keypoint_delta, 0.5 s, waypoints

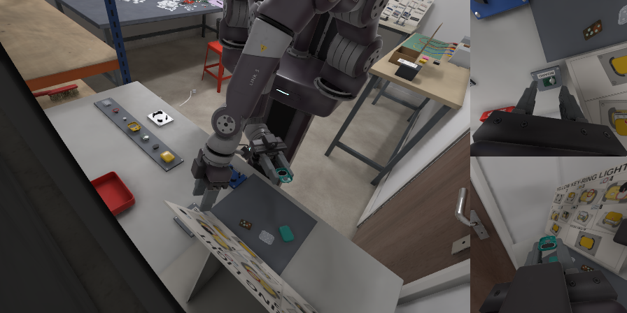R 182 436 364, 31 0 -95, -95 0 -31, 32. L -13 493 316, -19 95 -26, 40 -16 -90, 44. Base. Camera 1414, 10 72 69, 99 -14 0

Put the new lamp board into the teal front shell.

R500500500471500491531500510 L508550500480486481437464452 B500500500
